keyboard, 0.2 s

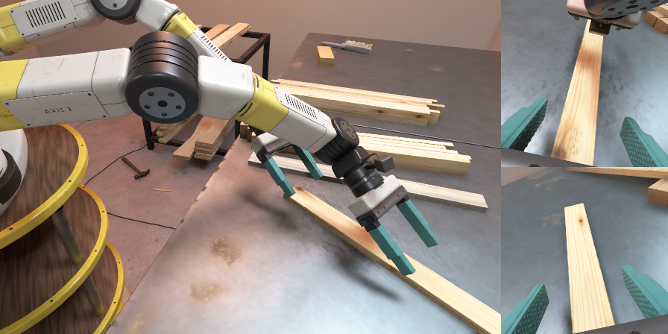R 324 479 402, 57 53 -63, -74 0 -67, 88. L 137 480 607, 55 55 -62, -75 0 -67, 88. Camera 541, 1 59 81, 100 -3 0

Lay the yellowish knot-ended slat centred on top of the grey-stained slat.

R> d6 f20 s7 L> d6 f20 s7
